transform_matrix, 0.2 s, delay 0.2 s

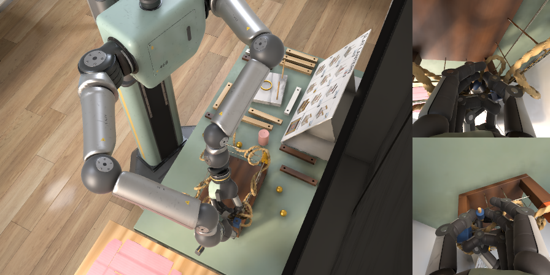R 558 -246 86, -19 41 -89, -98 -15 14, 12, tips 0 -18 146, 23 24 147, 0 12 147, -23 -21 97. L 547 -208 83, 42 -25 -87, 82 52 24, 3, tips 0 12 146, 23 -1 142, 0 -10 146, -23 22 97. Base. Camera 928 -590 1442, -40 34 -85, 72 69 -6
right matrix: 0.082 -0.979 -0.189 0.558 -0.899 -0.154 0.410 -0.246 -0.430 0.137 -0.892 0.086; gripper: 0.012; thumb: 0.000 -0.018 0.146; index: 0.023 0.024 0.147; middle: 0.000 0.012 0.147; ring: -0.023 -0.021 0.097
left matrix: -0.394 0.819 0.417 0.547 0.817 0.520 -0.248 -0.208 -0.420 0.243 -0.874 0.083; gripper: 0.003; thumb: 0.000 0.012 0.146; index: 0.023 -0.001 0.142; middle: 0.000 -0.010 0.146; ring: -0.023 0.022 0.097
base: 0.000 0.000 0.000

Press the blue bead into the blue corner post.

right matrix: 0.081 -0.979 -0.189 0.558 -0.899 -0.154 0.409 -0.246 -0.430 0.137 -0.893 0.086; gripper: 0.000; thumb: 0.000 -0.010 0.143; index: 0.023 0.025 0.146; middle: 0.000 0.002 0.143; ring: -0.023 -0.021 0.098
left matrix: -0.394 0.820 0.416 0.547 0.818 0.519 -0.249 -0.209 -0.420 0.242 -0.875 0.082; gripper: 0.000; thumb: 0.000 0.009 0.144; middle: 0.000 -0.004 0.144; ring: -0.023 0.022 0.098
